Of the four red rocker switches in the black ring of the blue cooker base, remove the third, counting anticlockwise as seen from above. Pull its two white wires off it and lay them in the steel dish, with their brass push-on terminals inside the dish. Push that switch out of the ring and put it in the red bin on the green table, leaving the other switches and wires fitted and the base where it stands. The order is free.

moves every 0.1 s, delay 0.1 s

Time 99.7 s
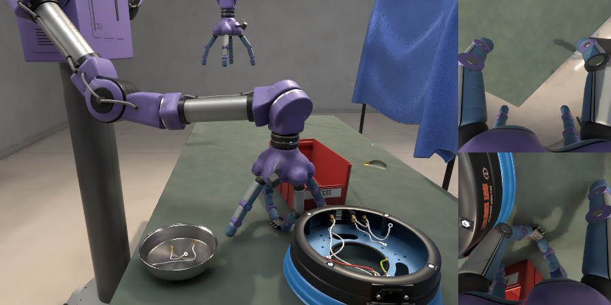C519 R529596410500600500457500590021t500480679i630500670m500521679r373500672 L499516612500600500487500401196t500610679i610500679m500390679r390500679

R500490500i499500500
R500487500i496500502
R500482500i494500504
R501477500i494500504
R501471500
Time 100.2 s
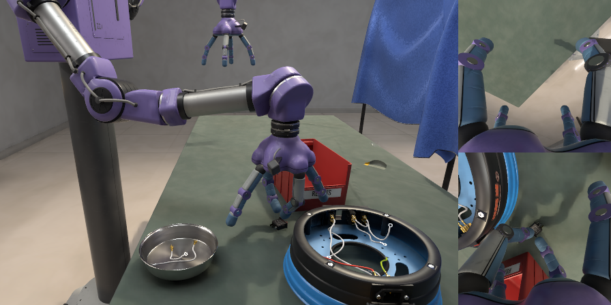C519 R529589410500600500457501590007t500486677i626500672m500513675r373500672 L499516612500600500487500401196t500610679i610500679m500390679r390500679

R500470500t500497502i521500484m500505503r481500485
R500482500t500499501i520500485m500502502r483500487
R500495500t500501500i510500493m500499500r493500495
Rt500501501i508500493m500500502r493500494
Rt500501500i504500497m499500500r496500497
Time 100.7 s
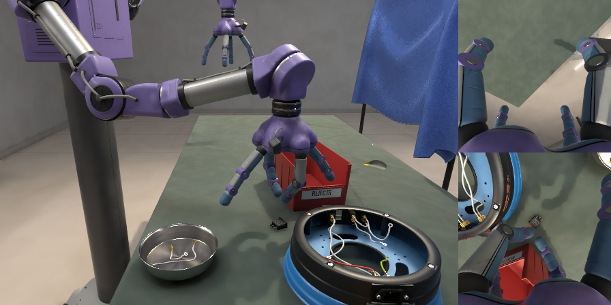C519 R529579410500600500457500590009t500485678i641500661m500514677r359500661 L499516612500600500487500401196t500610679i610500679m500390679r390500679

R497491502t500498500m500502500r495500496
R492473507t500490501m500510501
R490467508t500481501i501500499m500521502r499500499
R494481505t500481501m500524502
R498496501t500484500
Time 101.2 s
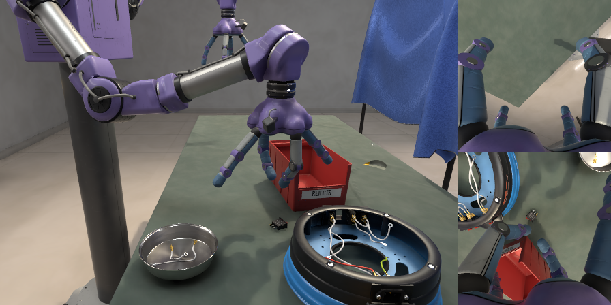C519 R526569412501600499457501590033t500473679i645500658m500526678r355500658 L499516612500600500487500401196t500610679i610500679m500390679r390500679

Rt500491500m500510500
hold
hold
Rt500497501m500503501
Rt500482505m500518505
Rt500462506m500543506
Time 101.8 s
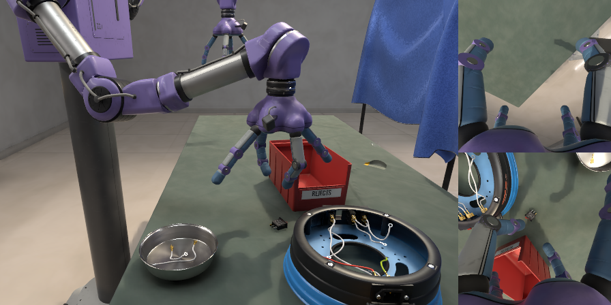C519 R526569412500600500457500590060t500460679i646500658m500540679r354500658 L499516612500600500487500401196t500610679i610500679m500390679r390500679

Rt500441501m500558501
Rt500449496m500553496
Rm500534493
Rt500485496
Rt500493498m500506498
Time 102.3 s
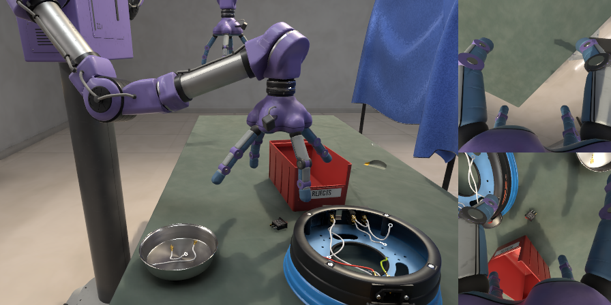C519 R526569412500600500457500590182t500399682i646500658m500600682r354500658 L499516612500600500487500401196t500610679i610500679m500390679r390500679

hold
hold
Rt500501500
Rt500514500m500489500
Rm500488500
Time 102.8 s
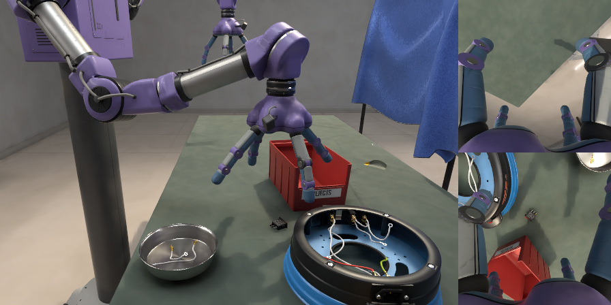C519 R526569412500600500457500590195t500388679i646500658m500610679r354500658 L499516612500600500487500401196t500610679i610500679m500390679r390500679

Rt500511500m500489500
Rt500506499m500490499
Rt500505500m500489500
Rt500505500m500489500
Rt500506500m500488500
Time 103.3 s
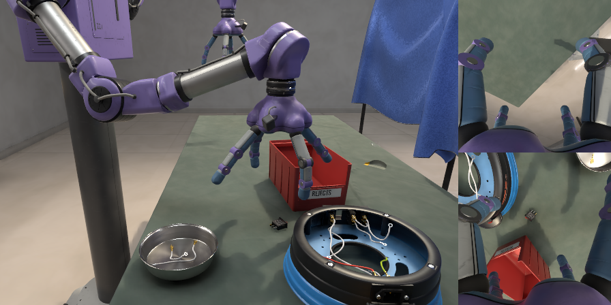C519 R526569412500600500457500590167t500406679i646500658m500592679r354500658 L499516612500600500487500401196t500610679i610500679m500390679r390500679

Rt500507500m500488500
Rt500508500m500488500
Rt500508500m500488500
Rt500508500m500488500
Rt500508500m500488500
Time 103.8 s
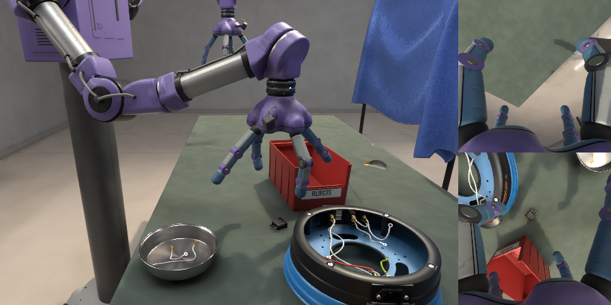C519 R526569412500600500457500590139t500416679i646500658m500575679r354500658 L499516612500600500487500401196t500610679i610500679m500390679r390500679

Rt500508500m500488500
Rt500509500m500488500
Rt500508500m500488500
Rt500511500m500488500
Rt500512500m500488499
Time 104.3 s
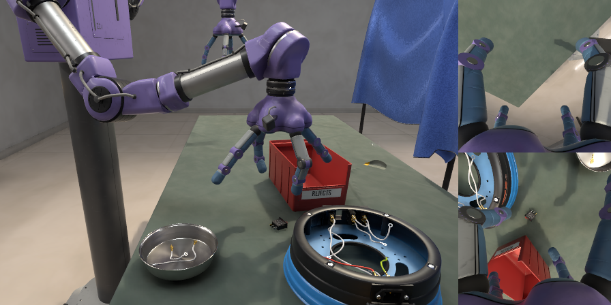C519 R526569412500600500457500590112t500428679i646500658m500559679r354500658 L499516612500600500487500401196t500610679i610500679m500390679r390500679

Rt500512500m500488494
Rt500512500m500488490
Rt500512500m500488487
Rt500512498m500488489
Rt500512493m500489493
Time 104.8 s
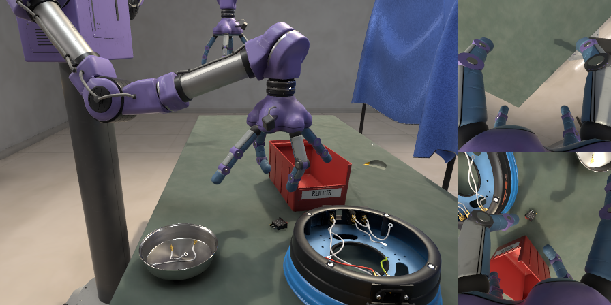C519 R526569412500600500457500590072t500447679i646500658m500538670r354500658 L499516612500600500487500401196t500610679i610500679m500390679r390500679

Rt500512489m500496497
Rt500511488m500496499
Rt500512490
Rt500508497m500497499
Rt500503501i496500504m500490495r505500504
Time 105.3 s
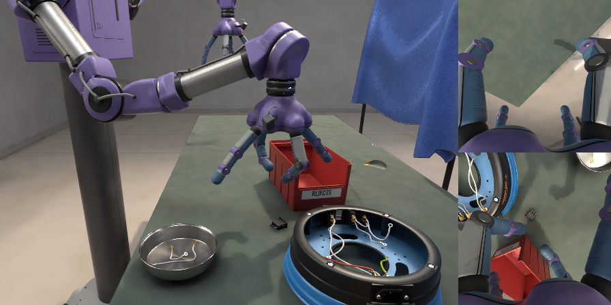C519 R526569412500600500457500590043t500466665i646500658m500529663r354500658 L499516612500600500487500401196t500610679i610500679m500390679r390500679

Rt500496502i501500500m500499500r500499500
Rt500499498m500502501r499500499
Rt500501497
Rt500505497
Rt500504499
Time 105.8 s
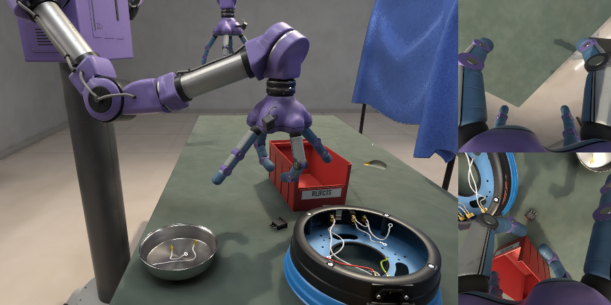C519 R526569412500600500457500590039t500468664i645500659m500527662r354500658 L499516612500600500487500401196t500610679i610500679m500390679r390500679

hold
hold
R500501500
R500503500
R500505500
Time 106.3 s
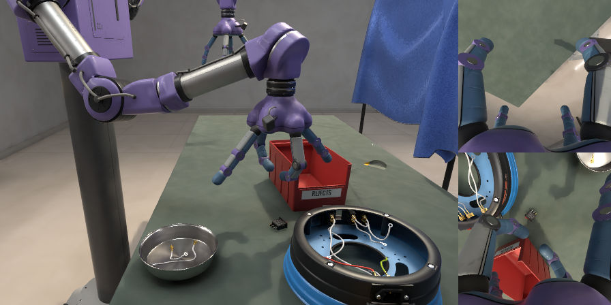C519 R526569412500600500457500590036t500472663i645500659m500528663r354500657 L499516612500600500487500401196t500610679i610500679m500390679r390500679

R500506500
R501507500
R501508499
R501508499
R500508500
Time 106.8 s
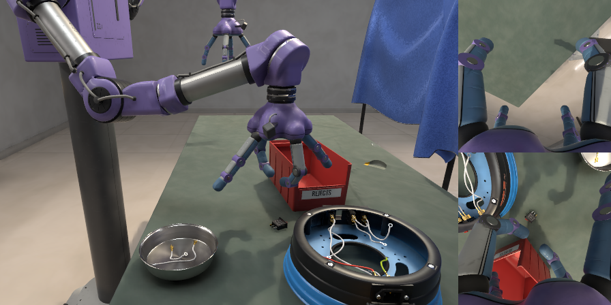C519 R526573412500600500457500590036t500472663i645500659m500528663r354500657 L499516612500600500487500401196t500610679i610500679m500390679r390500679

R501508500
R501508499
R501508499
R501509499
R501510499
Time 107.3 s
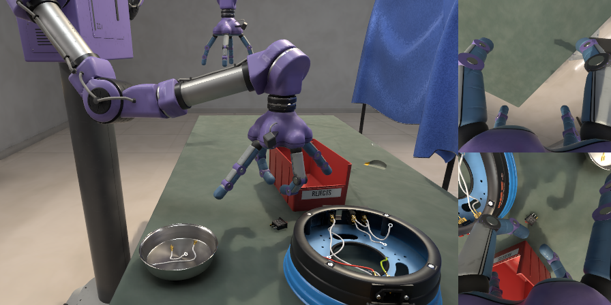C519 R526578412500600500457500590036t500472663i645500659m500528663r354500657 L499516612500600500487500401196t500610679i610500679m500390679r390500679

R501510500
R501510500
R501510499
R501509499
R501509499
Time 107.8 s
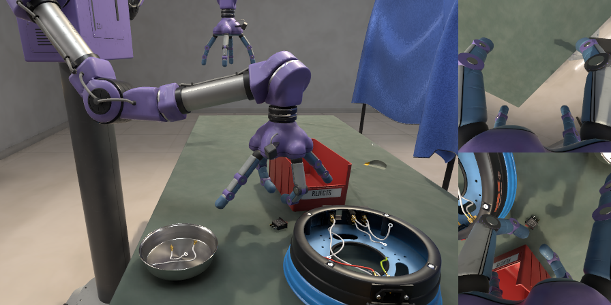C519 R527583411500600500457500590036t500472663i645500659m500528663r354500657 L499516612500600500487500401196t500610679i610500679m500390679r390500679

R501507499
R501505499
R501503500
hold
hold
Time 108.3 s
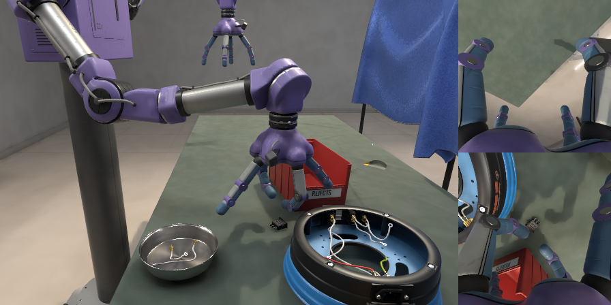C519 R527586411500600500457500590036t500472663i645500659m500528663r354500657 L499516612500600500487500401196t500610679i610500679m500390679r390500679

R499504499500504500500
R499509499500507500500
R500514499499510500500
R500517499499513499500
R500518499499513499500
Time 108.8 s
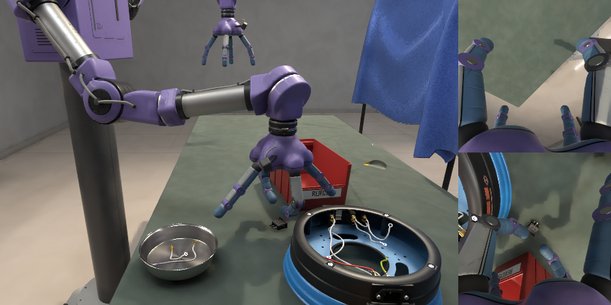C519 R527591411500600499468501595036t500472663i645500659m500528663r354500657 L499516612500600500487500401196t500610679i610500679m500390679r390500679

R500517498499511500500
R500514499499507500500
R500511499
R500510500
R500509500
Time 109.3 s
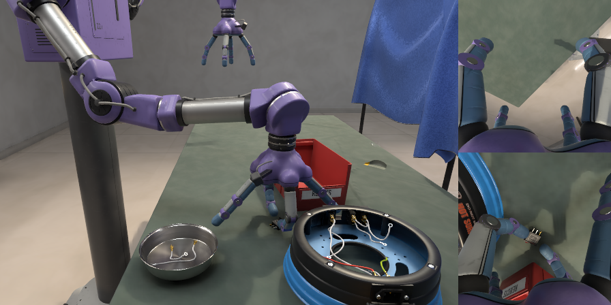C519 R527598410500600498481502598036t500472663i645500659m500528663r354500657 L499516612500600500487500401196t500610679i610500679m500390679r390500679

R500506500
R500504500
hold
R500501500
hold
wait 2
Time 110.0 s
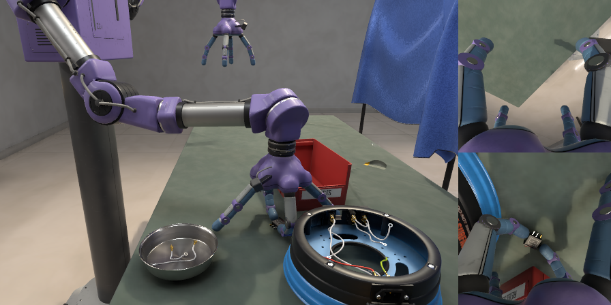C519 R527601410500600498481502598036t500472663i645500659m500528663r354500657 L499516612500600500487500401196t500610679i610500679m500390679r390500679

R500501500
R500502500
hold
R500501500
R500502500
hold
Rm500500501
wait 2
Rt500505500m500496501
hold
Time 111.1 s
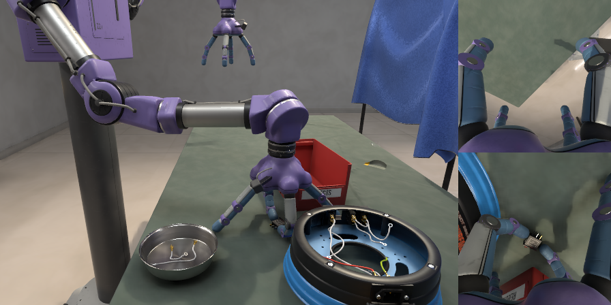C519 R527602410500600498481502598035t500472663i645500659m500527662r354500657 L499516612500600500487500401196t500610679i610500679m500390679r390500679

Rt500505500m500496501
Rt500505500m500496501
Rt500505500m500496501
Rt500500499m499500500
R499502499t500501498i500500499m500498498r502500502
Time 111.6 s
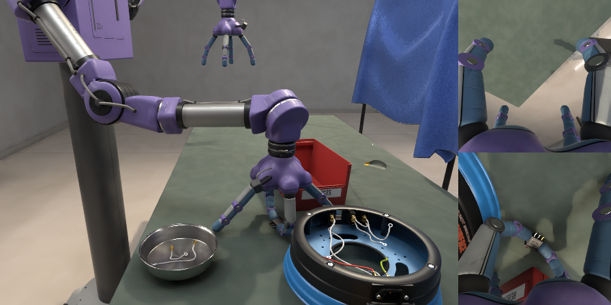C519 R527601410500600498481502598023t500479664i645500659m500522663r354500657 L499516612500600500487500401196t500610679i610500679m500390679r390500679

Rt500502497i496500503m500496496r507500506
Ri493500506m500496498
Ri494500505r508500506
Ri495500504r508500506
Ri494500504r508500506
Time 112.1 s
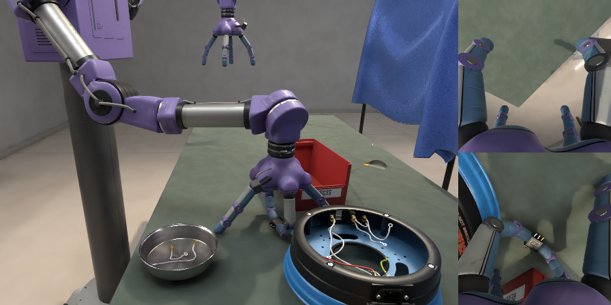C519 R527602410500600498481502598023t500479662i639500664m500522662r359500662 L499516612500600500487500401196t500610679i610500679m500390679r390500679

Ri494500504r508500506
Ri494500504r508500506
Ri492500506
R500499500
R500498500m501496498r508500506
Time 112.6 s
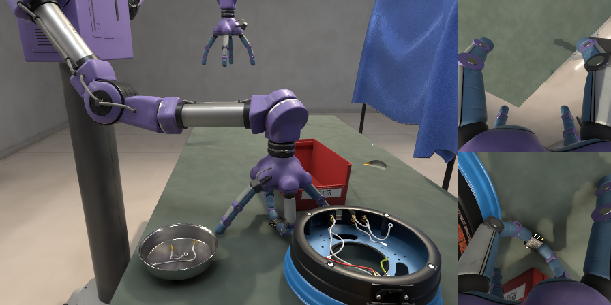C519 R527601410500600498481502598023t500479662i637500665m500522662r362500665 L499516612500600500487500401196t500610679i610500679m500390679r390500679

R500496500i496500503r508500505
R499494500r508500505
R499493500
R500491500r507500504
R501490500
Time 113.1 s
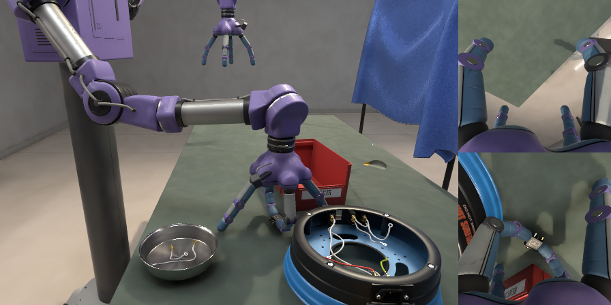C519 R527598410500600498481502598023t500479662i632500669m500522662r372500671 L499516612500600500487500401196t500610679i610500679m500390679r390500679

R500491500
R500491500r504500502
R500491500
R500493499
R500496499
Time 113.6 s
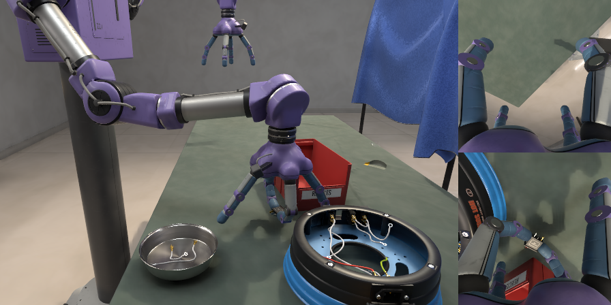C519 R527593410500600498481502598023t500479662i632500669m500522662r379500674 L499516612500600500487500401196t500610679i610500679m500390679r390500679

hold
hold
hold
R500492500
R500482500
R499471500
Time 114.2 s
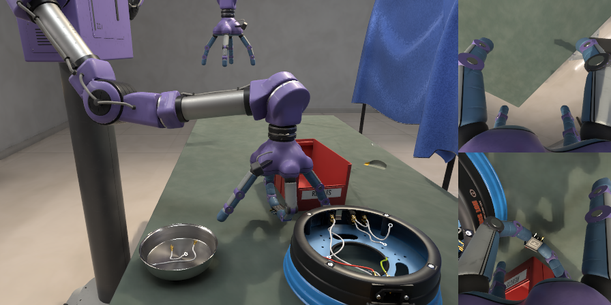C519 R527593410500600498481502598023t500479662i632500669m500522662r379500675 L499516612500600500487500401196t500610679i610500679m500390679r390500679

R498464500
R499461500
R500460502
R503461506
R507464511501501501500
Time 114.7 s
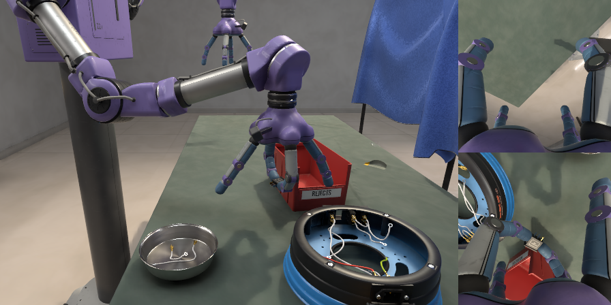C519 R527573410501600498481503598023t500479662i632500669m500522662r379500675 L499516612500600500487500401196t500610679i610500679m500390679r390500679

R513472521
R519481530501501502500
R523491536
R524497537500501502500
R524499537500501502500
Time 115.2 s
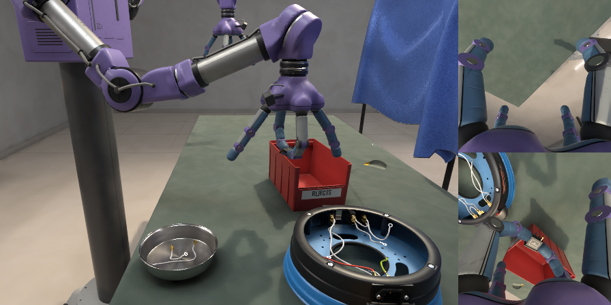C519 R534560422499600499482501598023t500479662i632500669m500522662r379500675 L499516612500600500487500401196t500610679i610500679m500390679r390500679

R524500538500501501500
R524500538500501501500
R524501537
R523504534500501500500
R519509530500501500500
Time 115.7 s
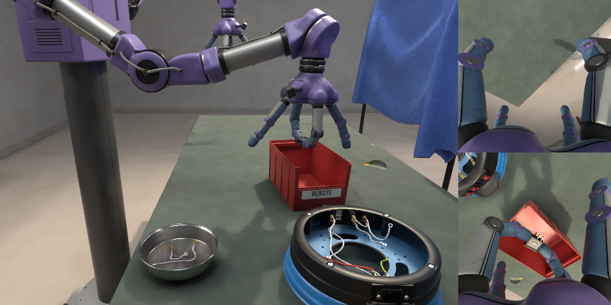C519 R547560442495600499484500599023t500479662i632500669m500522662r379500675 L499516612500600500487500401196t500610679i610500679m500390679r390500679

R513517521
R508525512
R503528504
R501525501501500499500
R500520500
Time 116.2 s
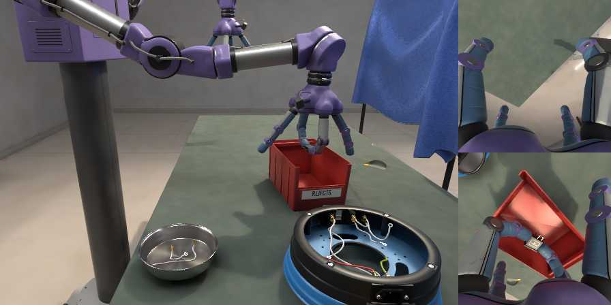C519 R554570452494600499485500599023t500479662i632500669m500522662r379500675 L499516612500600500487500401196t500610679i610500679m500390679r390500679

R500514499
R500507500
hold
hold
R500504500t500502499m500496497
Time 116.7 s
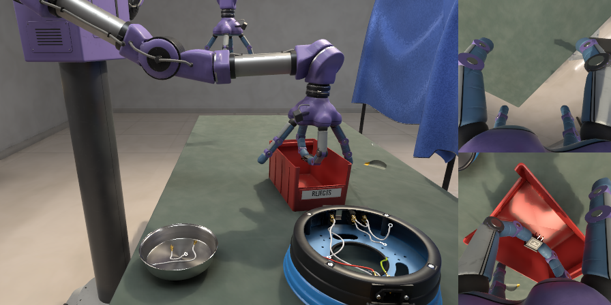C519 R554576452495600500485499599023t500479662i632500669m500522662r379500675 L499516612500600500487500401196t500610679i610500679m500390679r390500679

R500508500
R500512499
R500515500
R500517500
R500516500
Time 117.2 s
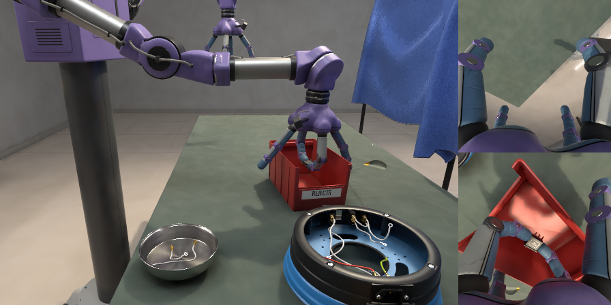C519 R554581452495600500485499599023t500479662i632500669m500521661r379500675 L499516612500600500487500401196t500610679i610500679m500390679r390500679

R501512500
R500508500
hold
hold
hold
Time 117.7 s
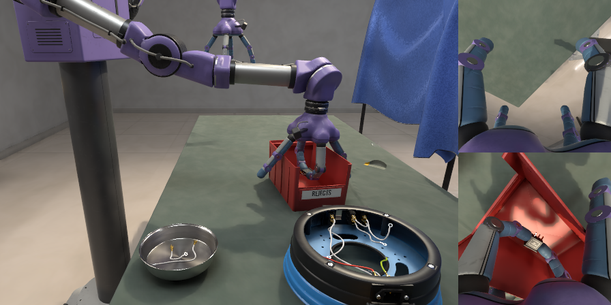C519 R554587452495600500485499599023t500479662i632500669m500521661r379500675 L499516612500600500487500401196t500610679i610500679m500390679r390500679

Rt500501499m500498499
Rt500500501m500499500
Rt500498500m500502500
Rt500496500m500504500
Rt500493499i504500497m500507500r494500497
Ri508500494m500506501r492500496
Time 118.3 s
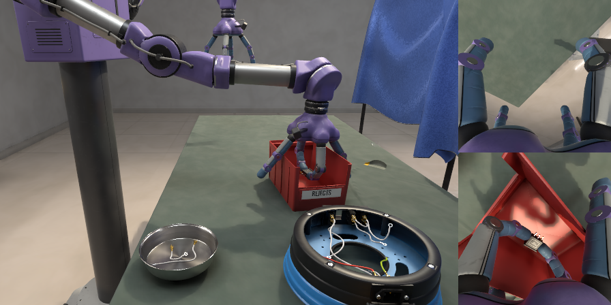C519 R554587452495600500485500599026t500477663i632500669m500523661r379500675 L499516612500600500487500401196t500610679i610500679m500390679r390500679

Rt500497500m500504501r480500487
Ri507500494
Ri506500495r486500490
Ri506500495r492500493
hold
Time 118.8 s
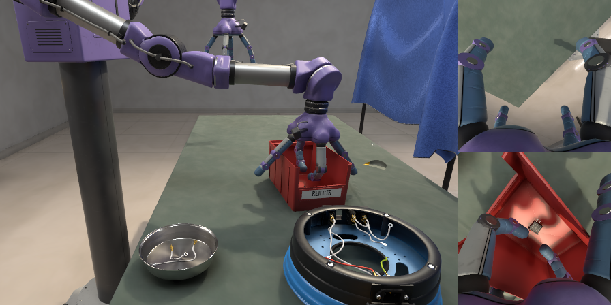C519 R554587452495600500485500599037t500471662i641500662m500528662r360500662 L499516612500600500487500401196t500610679i610500679m500390679r390500679

Ri502500498r497500497
hold
R501495500
R500486500500500499500i503500497
R500473500500500497500
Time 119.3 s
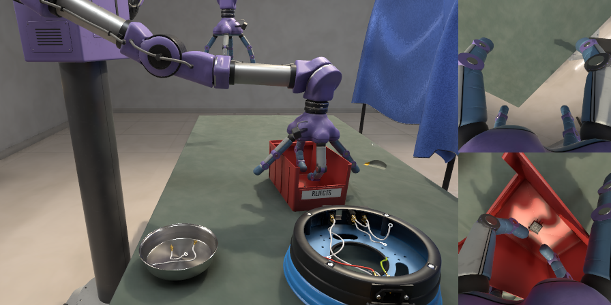C519 R554586452495600500485500599037t500471662i643500660m500528662r355500658 L499516612500600500487500401196t500610679i610500679m500390679r390500679

R499463500501500496500
R500456500501500495500
R499454499501500496500
R496457493501501496500t500493504m500513510
R491461483501502496500t500481515m500524517
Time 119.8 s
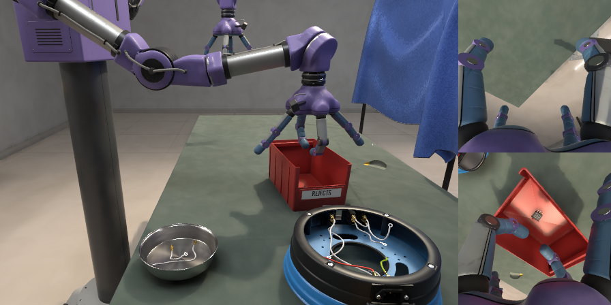C519 R554566452503600501485500599037t500472662i643500660m500528662r355500658 L499516612500600500487500401196t500610679i610500679m500390679r390500679

R485472472501502497500t500465516m500534515
R480484462501502498500
R477493457500503498500t500480504
R476496454500503498500t500494500m500506500
R476498454501503499500t500499499
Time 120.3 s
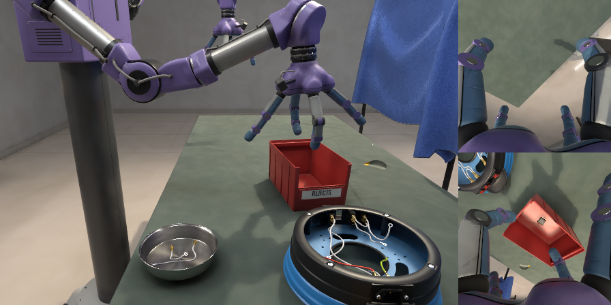C519 R546553436511599501490500599106t500437680i643500660m500562679r355500658 L499516612500600500487500401196t500610679i610500679m500390679r390500679

R477498454501503499500
R477498455500504498500
R476497455500504498500
R477497458501503498500
R480498461500502499500
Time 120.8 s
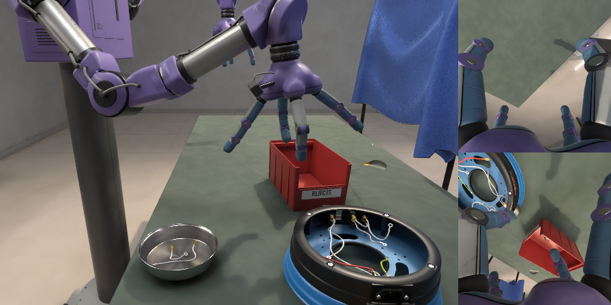C519 R533552412515599500496500600109t500436679i643500660m500565679r355500658 L499516612500600500487500401196t500610679i610500679m500390679r390500679

R484499469500502499500
R489499477500502499500
R493499486
R497499494
hold
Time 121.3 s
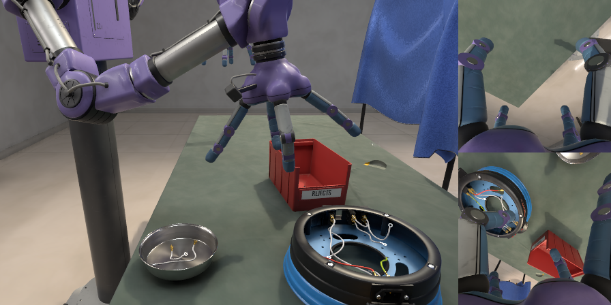C519 R525551397518598500499500600109t500436679i643500660m500565679r355500658 L499516612500600500487500401196t500610679i610500679m500390679r390500679

hold
hold
hold
hold
hold
